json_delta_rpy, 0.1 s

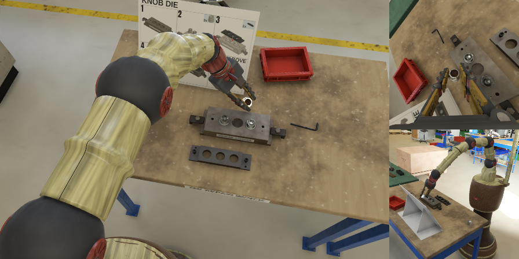R 676 -276 110, 2 -52 -85, -75 55 -36, 28. Base. Camera 89 -196 968, 47 8 -88, 13 -99 -2

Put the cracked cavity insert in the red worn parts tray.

{"arm": {"position": {"x": 7.3, "y": -4.2, "z": 0.7}, "rotation": {"roll": 2.4, "pitch": -3.2, "yaw": -6.3}, "grip": 0.01}}
